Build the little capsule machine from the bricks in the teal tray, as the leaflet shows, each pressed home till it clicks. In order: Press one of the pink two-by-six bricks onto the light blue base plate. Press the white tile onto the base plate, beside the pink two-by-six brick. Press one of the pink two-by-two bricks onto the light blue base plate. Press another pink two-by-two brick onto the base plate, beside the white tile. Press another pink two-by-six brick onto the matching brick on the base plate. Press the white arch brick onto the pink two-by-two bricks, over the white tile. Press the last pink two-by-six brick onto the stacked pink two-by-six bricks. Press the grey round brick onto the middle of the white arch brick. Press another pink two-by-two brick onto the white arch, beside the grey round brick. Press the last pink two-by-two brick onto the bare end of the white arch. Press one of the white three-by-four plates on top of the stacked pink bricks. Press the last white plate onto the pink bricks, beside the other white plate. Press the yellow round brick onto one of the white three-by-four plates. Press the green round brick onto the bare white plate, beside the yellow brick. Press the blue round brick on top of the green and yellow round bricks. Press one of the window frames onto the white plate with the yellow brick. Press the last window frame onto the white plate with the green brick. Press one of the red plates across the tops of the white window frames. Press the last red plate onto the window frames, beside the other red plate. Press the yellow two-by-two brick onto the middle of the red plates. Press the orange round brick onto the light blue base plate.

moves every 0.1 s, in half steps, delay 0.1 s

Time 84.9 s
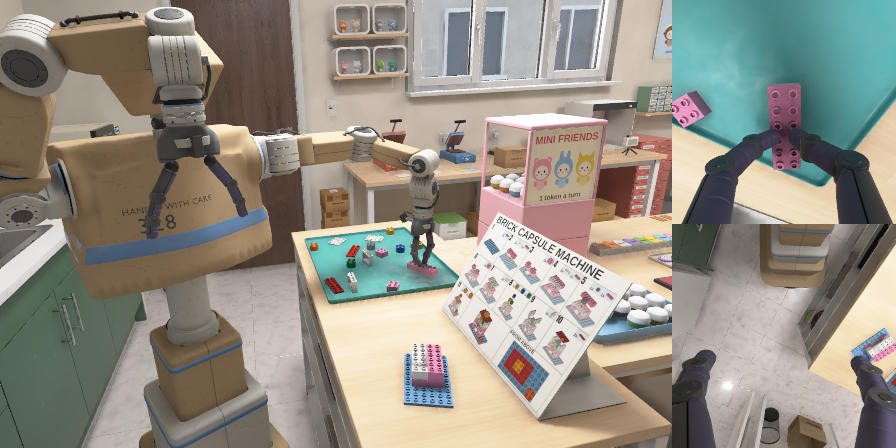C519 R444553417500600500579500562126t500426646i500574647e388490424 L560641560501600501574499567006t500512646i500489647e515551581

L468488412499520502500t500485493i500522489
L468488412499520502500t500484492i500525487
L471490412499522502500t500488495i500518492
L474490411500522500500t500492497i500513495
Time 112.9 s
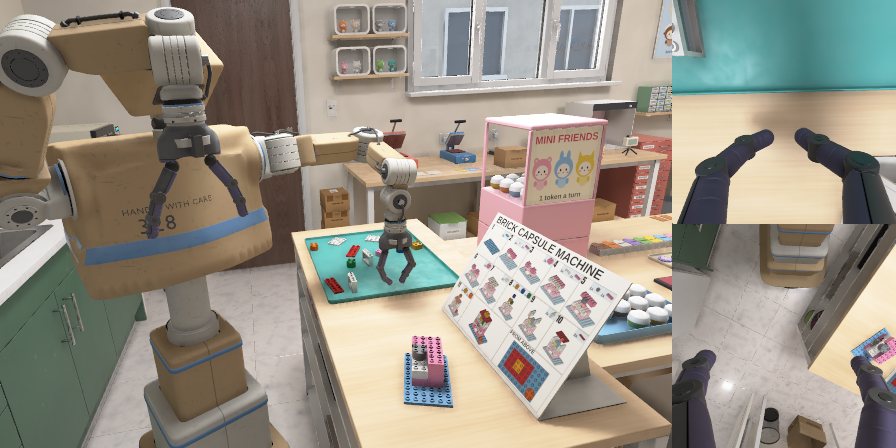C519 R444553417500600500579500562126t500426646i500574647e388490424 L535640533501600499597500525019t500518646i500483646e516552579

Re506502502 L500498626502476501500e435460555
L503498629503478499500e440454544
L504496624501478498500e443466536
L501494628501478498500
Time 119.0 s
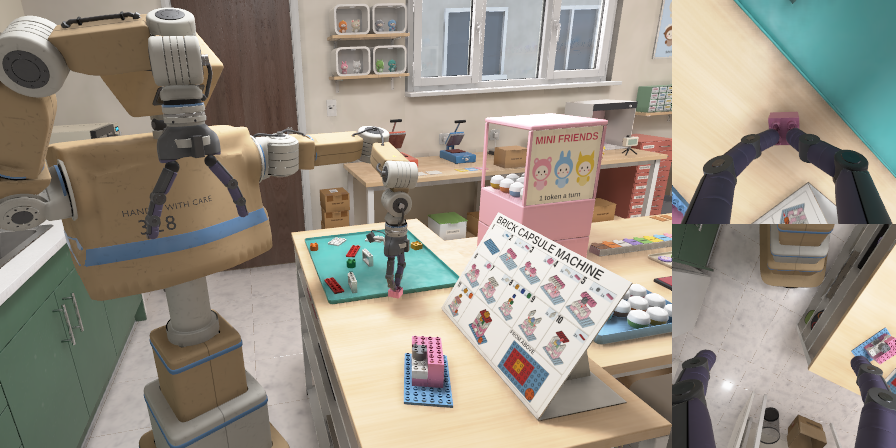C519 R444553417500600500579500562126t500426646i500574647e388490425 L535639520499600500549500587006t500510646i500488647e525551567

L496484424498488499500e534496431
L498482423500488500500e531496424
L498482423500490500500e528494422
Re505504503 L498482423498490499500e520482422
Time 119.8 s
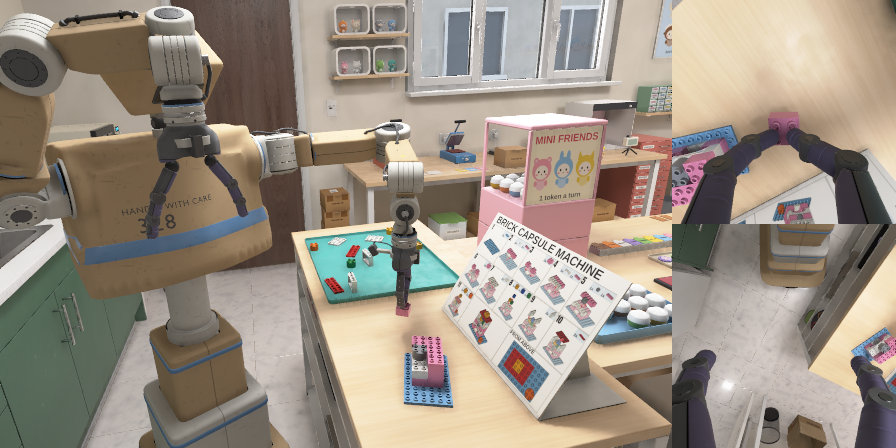C519 R444553417500600500579500562126t500426646i500574647e388490424 L535633488499600501534500594006t500510646i500488647e533545539

L499478424498490499500e493472419
L498480426500490500500e488476419
L498478426498490499500
L498478423498492499500
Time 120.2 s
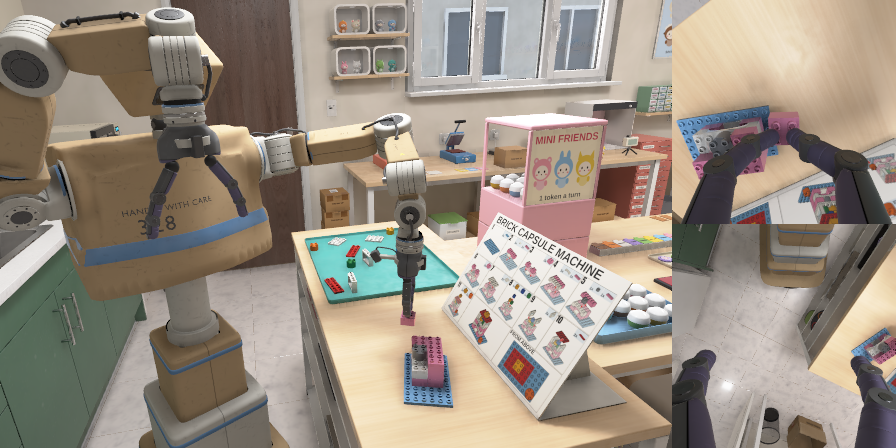C519 R444553417500600500579500562126t500426646i500574647e388490424 L536629471499600501526500597006t500510646i500488647e532538522

L496480424498492499500
L498482423498492499500
L498486426500492500500
L496492432500492500500
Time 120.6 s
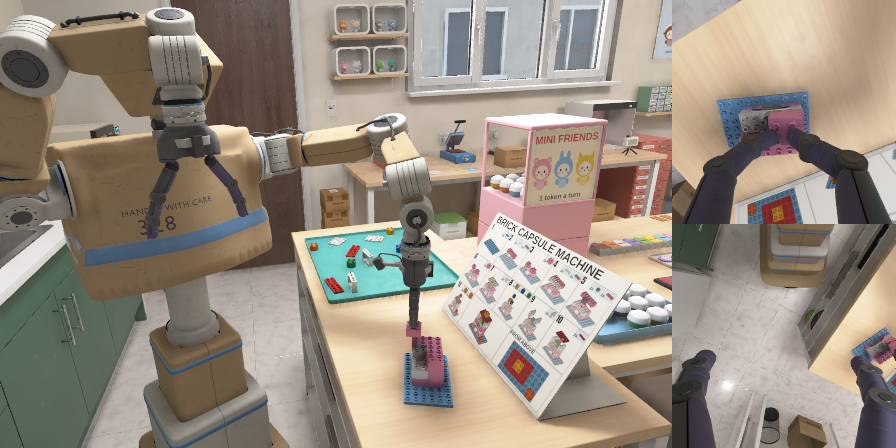C519 R444553417500600500579500562126t500426646i500574647e388490425 L536626452499600500519500598006t500510646i500488647e526537501

L496504443498494499500
L497514462
L498518479499498497500
L497514493499498497500
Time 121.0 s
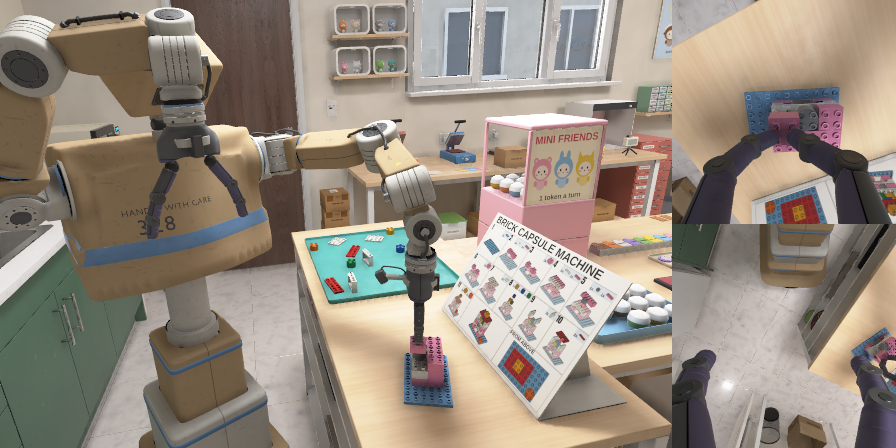C519 R444553417500600500579500562126t500426646i500574647e388490425 L536629443499600501516500599006t500510646i500488647e521540491

L497504498
L497498501
hold
hold
hold
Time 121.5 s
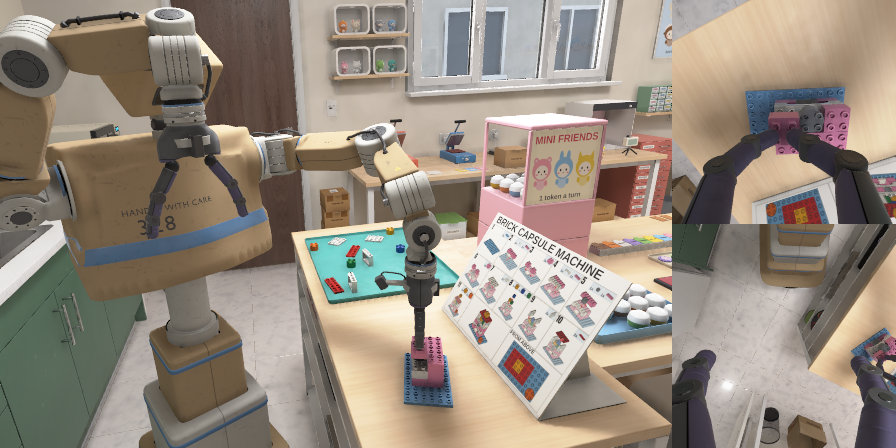C519 R444553417500600500579500562126t500426646i500574647e388490425 L536630442500600500516500599006t500510646i500488647e521541491

hold
L497496505
hold
hold
hold
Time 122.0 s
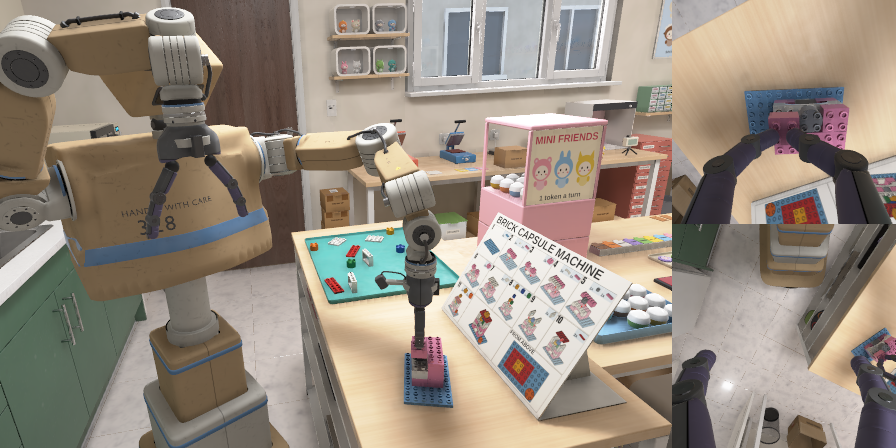C519 R444553417500600500579500562126t500426646i500574647e388490425 L536629443500600500516500599006t500510646i500488647e521541492

L497508501499498502500
L497520501498498503500
L501524503496500502500
L501520506
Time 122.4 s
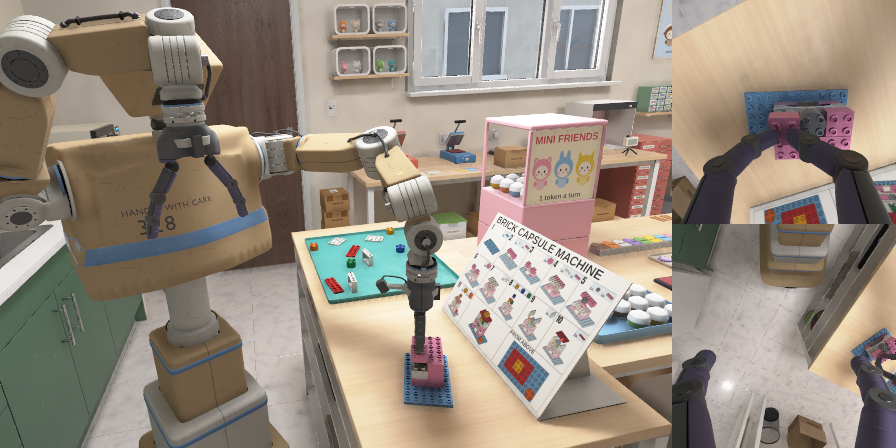C519 R444553417500600500579500562126t500426646i500574647e388490425 L537633443498600498515502599006t500510646i500488647e522544492

L499514504
L499508502
L497504501
L496506502
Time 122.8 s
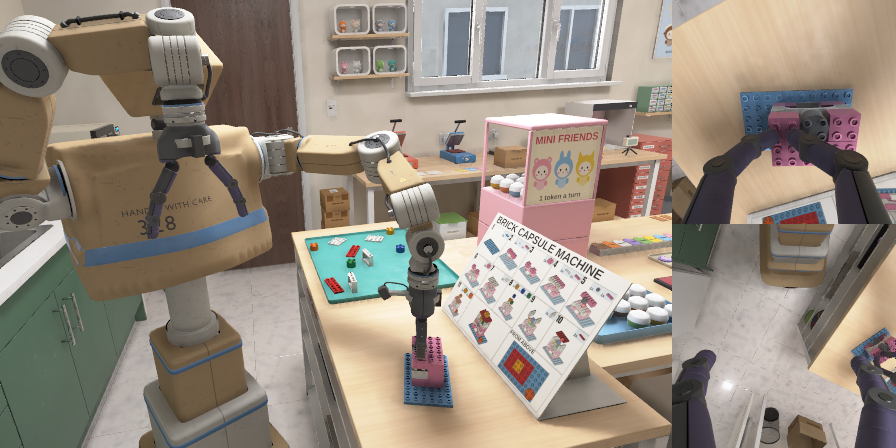C519 R444553417500600500579500562126t500426646i500574647e388490425 L537636443498600498515502599006t500510646i500488647e522545492

L496514502
L496522502
L496520502
hold
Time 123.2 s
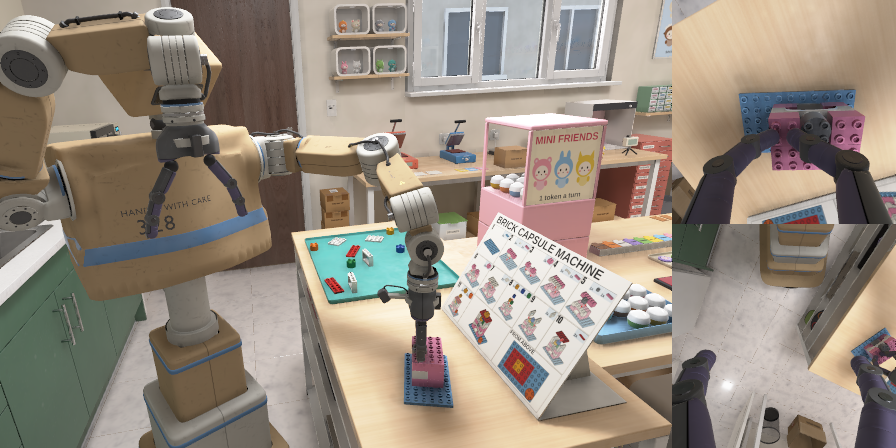C519 R443553418500600500579500562126t500426646i500574647e389490425 L537638443499600497515503599006t500511646i500488647e522546492

hold
hold
L496514502
L496512502t500489495i500517492
L496504502t500498499i500506497
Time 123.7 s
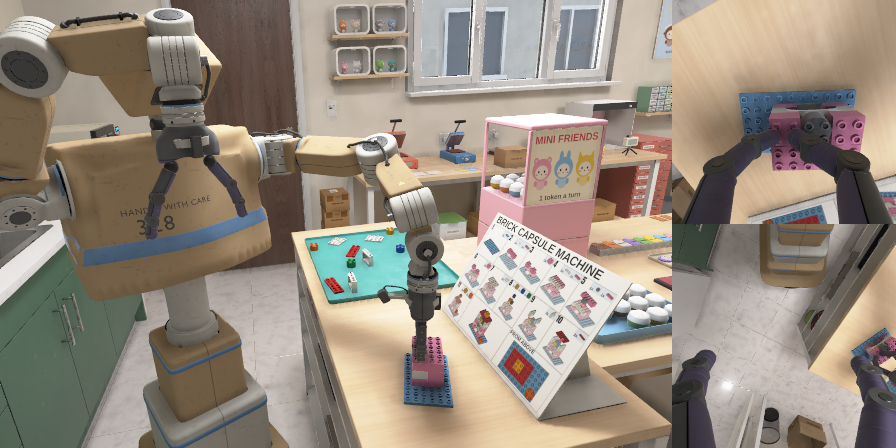C519 R444553417500600500579500562126t500426646i500574647e389490425 L537638443498600498515502599006t500511645i500488647e522547491

L497494505t500504501i500497500
L498478513t500505501i500496500
L502462526t500509501i500493500e514472525
L510468563t500513500i500487500e529470557
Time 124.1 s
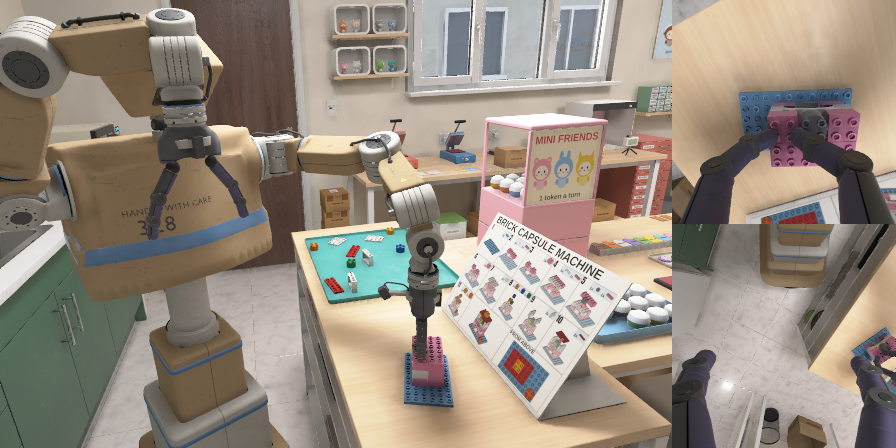C519 R444553417500600500579500562126t500426646i500574647e389490425 L538635444498600498515502599013t500515646i500486646e523545493

L518486600t500510500i500490500
L525498622500502500500t500505500
L528502624500504500500
L529506627502504501500
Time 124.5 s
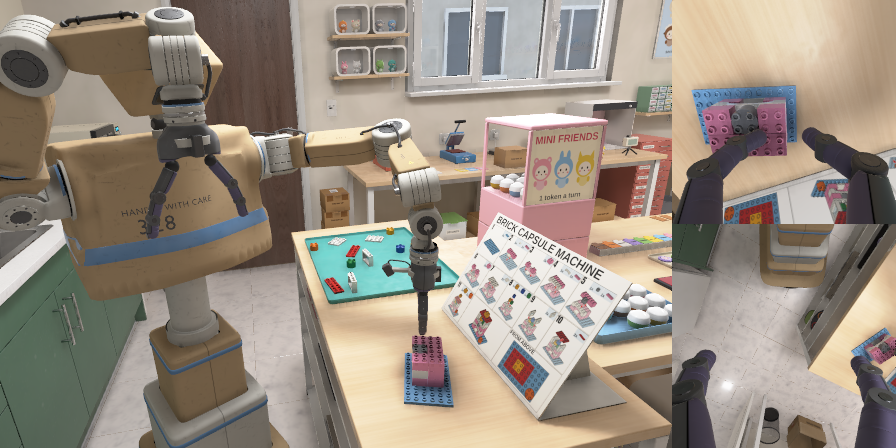C519 R444553418500600500579500562126t500426646i500574647e388490424 L543633469499600497517503599034t500526646i500475647e532541519

L526506628502504501500
L526506628503504499500
L526506628503506499500
L523504625
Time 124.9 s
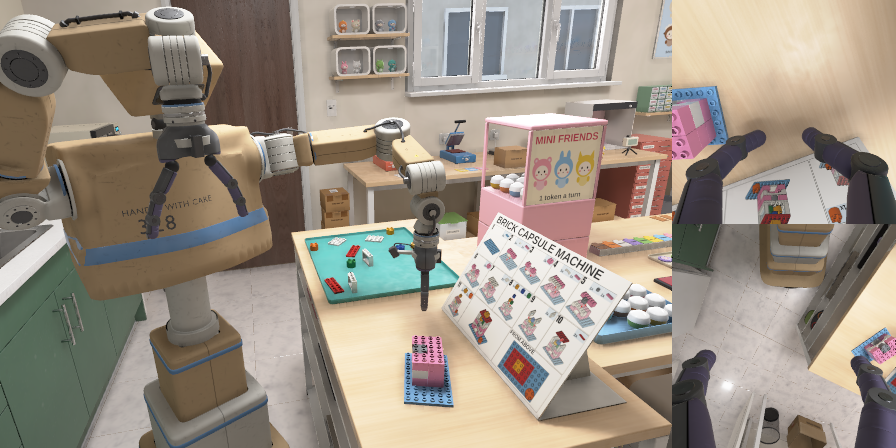C519 R444553417500600500579500562126t500426646i500574647e388490424 L549635494499600498519502598034t500526646i500475647e533543539

L519506627503504499500
L515506630503506499500
L507506629
L499506631501504498500
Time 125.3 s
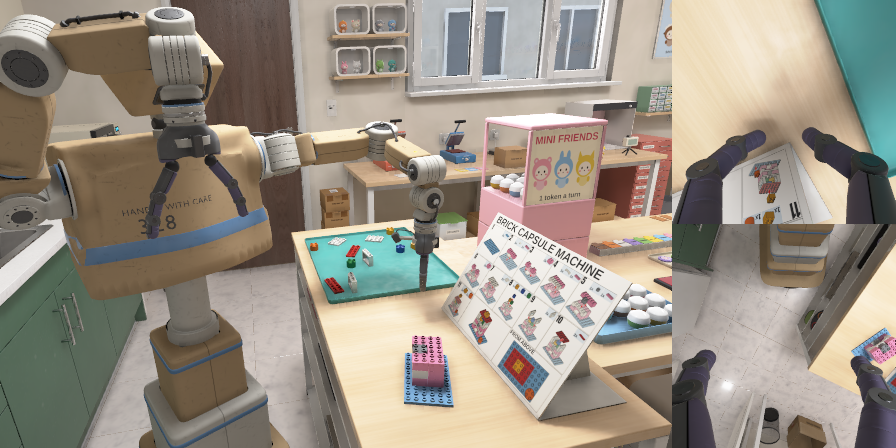C519 R444553417500600500579500562126t500426646i500574647e388490424 L553637522499600499523502597034t500526646i500475647e528547561

L494506627501506498500
L487506630503506499500e444514573
L483506629503504499500e445494564
L477506628503504499500e446474557
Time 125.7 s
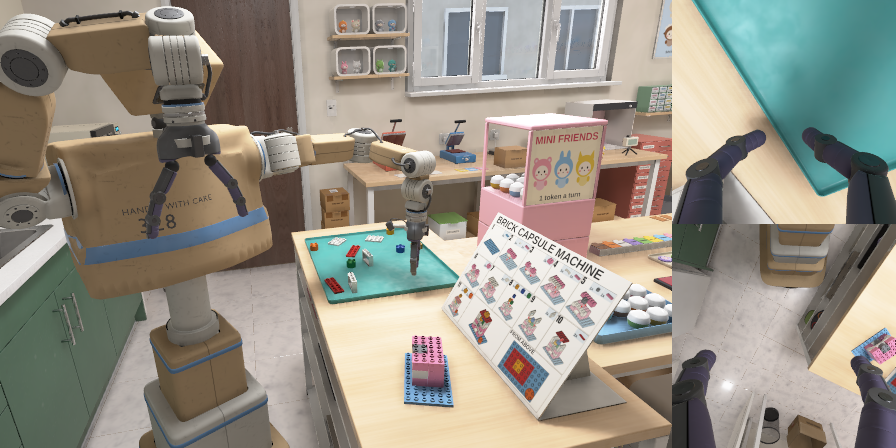C519 R444553417500600500579500562126t500426646i500574647e388490424 L551639555499600499527502596034t500526646i500475647e512552584

L474504625501504498500e445464547
L471502629501504498500
L470504628501504498500
L471506626501504498500
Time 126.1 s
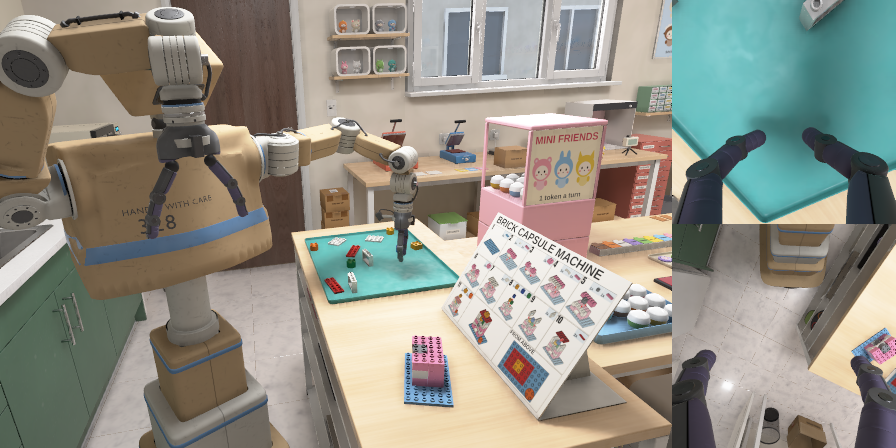C519 R444553417500600500579500562126t500426646i500574647e388490424 L546641579499600499530501595034t500526646i500475647e502546592

L469506625503504499500
L470504623503504499500
L471504616501504498500
L477502589
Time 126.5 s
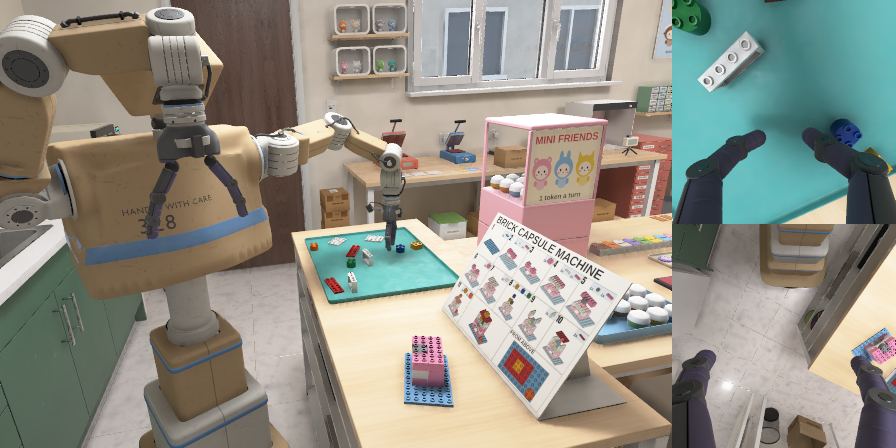C519 R444553417500600500579500562126t500426646i500574647e389490424 L539643609499600499533501594034t500526646i500475647e495543597

L484500557
L491498528
hold
hold
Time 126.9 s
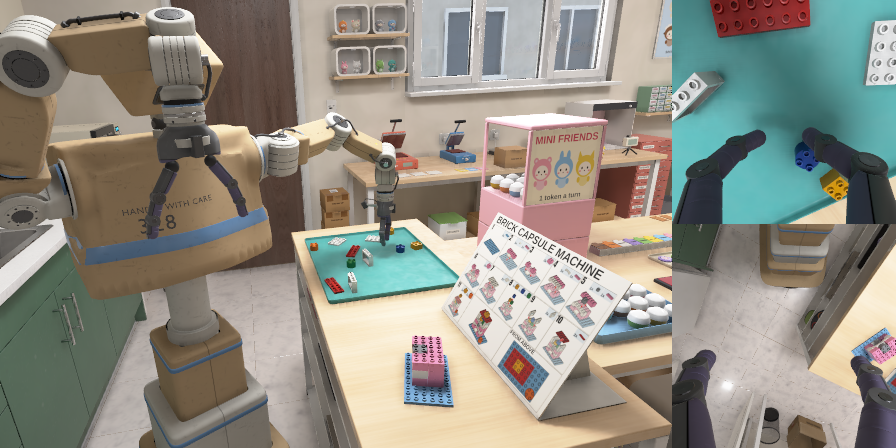C519 R444553417500600500579500562126t500426646i500574647e389490424 L538643617500600499534501594034t500526646i500475647e495544597

hold
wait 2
L498498496
hold
hold
